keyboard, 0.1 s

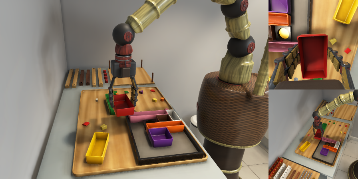R -38 394 786, -1 100 1, -96 0 -30, 77. Base. Camera 1379, 1 39 92, 100 -3 0

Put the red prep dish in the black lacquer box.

> d23 s14 x6
